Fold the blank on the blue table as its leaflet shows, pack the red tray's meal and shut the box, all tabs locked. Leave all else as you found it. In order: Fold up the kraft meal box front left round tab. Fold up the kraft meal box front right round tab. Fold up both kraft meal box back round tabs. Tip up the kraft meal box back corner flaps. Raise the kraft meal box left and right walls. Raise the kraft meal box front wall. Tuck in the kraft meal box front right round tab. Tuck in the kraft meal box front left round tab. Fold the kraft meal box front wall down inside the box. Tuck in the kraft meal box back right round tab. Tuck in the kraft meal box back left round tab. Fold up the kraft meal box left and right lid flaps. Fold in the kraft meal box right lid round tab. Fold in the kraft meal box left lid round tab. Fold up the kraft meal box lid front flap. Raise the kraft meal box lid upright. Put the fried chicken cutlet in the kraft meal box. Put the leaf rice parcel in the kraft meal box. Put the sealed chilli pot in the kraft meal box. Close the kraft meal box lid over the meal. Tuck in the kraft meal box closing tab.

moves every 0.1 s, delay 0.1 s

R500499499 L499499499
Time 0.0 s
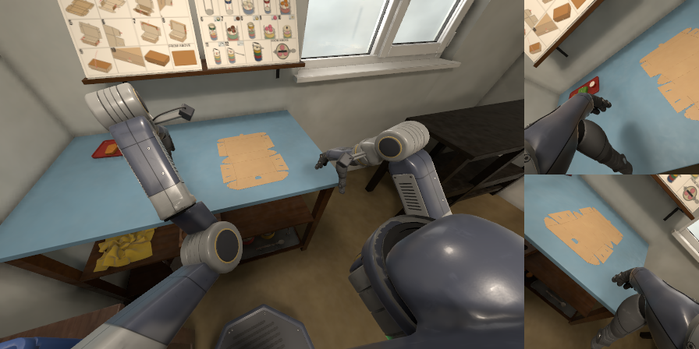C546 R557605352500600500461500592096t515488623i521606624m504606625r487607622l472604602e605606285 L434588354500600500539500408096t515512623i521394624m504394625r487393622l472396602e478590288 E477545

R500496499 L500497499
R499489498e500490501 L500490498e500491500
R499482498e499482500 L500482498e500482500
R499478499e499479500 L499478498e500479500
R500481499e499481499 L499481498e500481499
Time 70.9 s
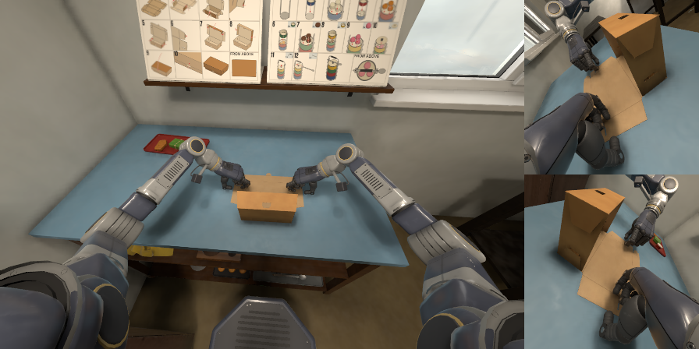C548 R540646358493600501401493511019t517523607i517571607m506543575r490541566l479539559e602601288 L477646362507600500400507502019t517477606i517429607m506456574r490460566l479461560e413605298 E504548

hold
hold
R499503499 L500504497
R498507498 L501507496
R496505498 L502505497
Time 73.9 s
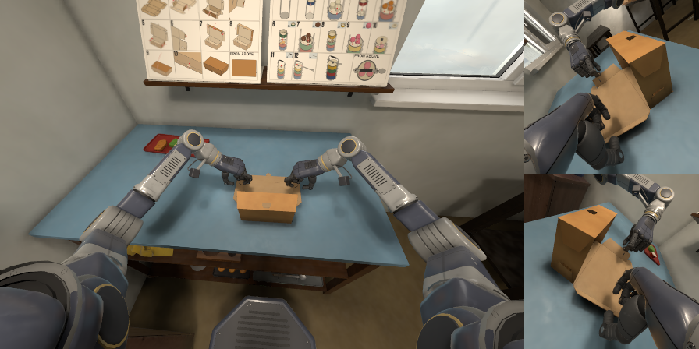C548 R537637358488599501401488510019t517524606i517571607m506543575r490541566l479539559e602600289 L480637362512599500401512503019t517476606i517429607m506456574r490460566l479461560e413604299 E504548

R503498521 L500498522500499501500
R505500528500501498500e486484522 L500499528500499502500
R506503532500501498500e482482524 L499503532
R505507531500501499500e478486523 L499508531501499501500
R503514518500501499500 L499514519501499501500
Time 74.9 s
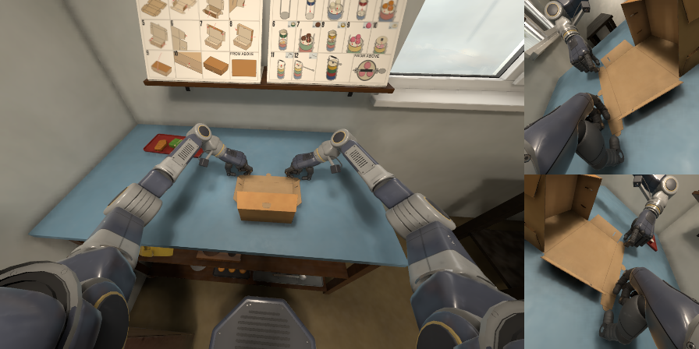C548 R540645375493600501401492513019t517524606i517571607m506543575r490541566l479539559e591594301 L479645379507600500400507500019t517476606i517429607m506456574r490460566l479461560e424596311 E504548

hold
L500499499
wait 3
R500499498 L500499498
hold
hold
L500499499
hold
R500500499500500499500t500497500i500502500 L502497499500499501500t501495500i501505500
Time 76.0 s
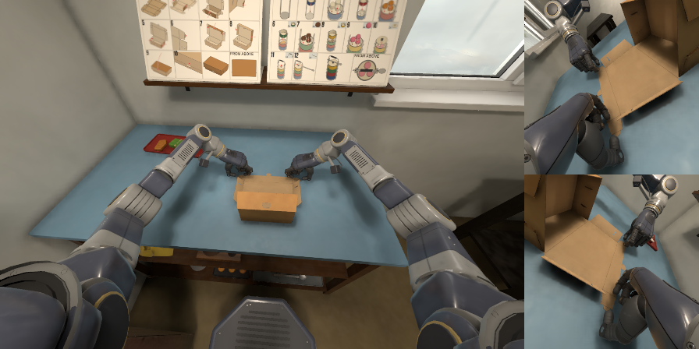C548 R540645375493600501401493513019t517524606i517571607m506543575r490541566l479539559e591594301 L479645379507600500400507500019t517476606i517429607m506456574r490460566l479461560e424597310 E504548

L504495498
R499499498 L508495498500499501500
R499499497 L514496497500498501500t500498500i500503500e503496503
R498500497 L522497497500498501500
R498501497500500499500 L529498496500499501500t500503500i500501500l500500499
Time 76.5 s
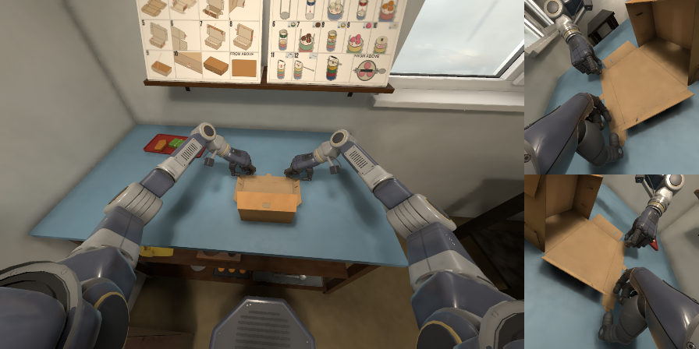C548 R540645375494600501401494513023t517521606i517573607m506543575r490541566l479539559e591594301 L484643379505600500400505497011t518471606i518434607m506456574r490460566l479461560e424596311 E504548

R498501497 L531500495501499501500t500498499i501504499m500500499r500500498l500500498
L529503496501498502500t500501500i500501500m500501500r500499500l500500499
R499500499 L522507497t500496499i500503499m500500499r500499499l500500499
L512512497500499501500t500500501i499498501m500500501r500500501l500500501
R499502499 L504512498500498501500
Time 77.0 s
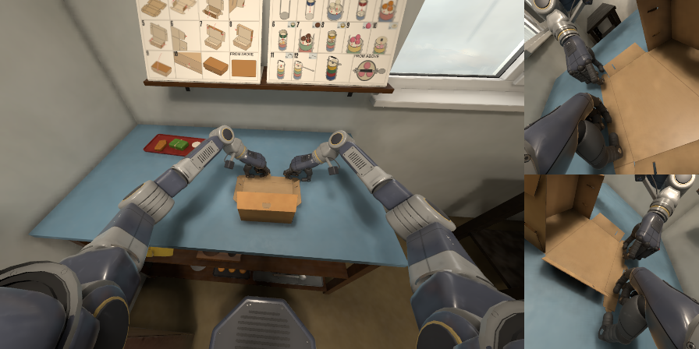C548 R539646374494600501401494513023t517521606i517573607m506543575r490541566l479539559e591594301 L498646377503600500400503495009t518470606i518437607m506457573r490459565l478461559e431597313 E504548

R498505499 L500508499500498501500
R497505499 L500506499
R497502500 Lt500501501
R496502500
R495502500 L499506499500500500500
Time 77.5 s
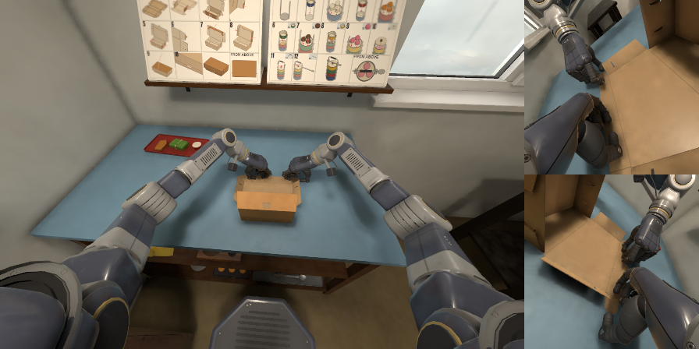C548 R538647375495600501401495513023t517521606i517573607m506543575r490541566l479539559e590595302 L499647378502600500400502493009t518470606i518436607m506456574r490460566l478461560e432598314 E504548

R493501500t499500500
R492501500500500500500t499501500 Lt500501502
R494500500500500501500 Li500498502
R495498501500500503500
R495496501500500503500t499502500 Li499497502
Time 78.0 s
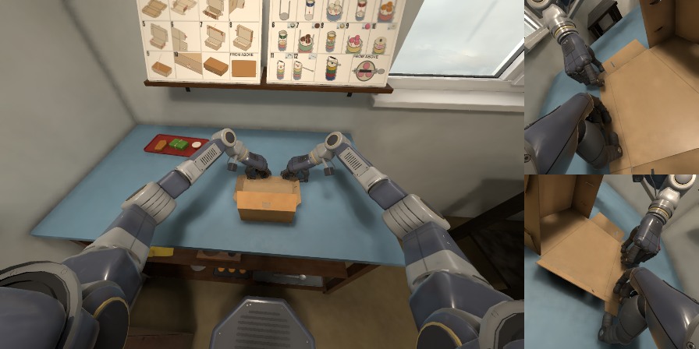C548 R536647375494600501401494514024t517519607i517573607m506543575r490541566l479539559e589595302 L498647378502600500400502492009t518470606i518436607m506456574r490460566l478461560e432598314 E504548

R495495501 L500506498
R495495500t498503499
R495494500 Lt500502503i499497503
R495494500
R494495500
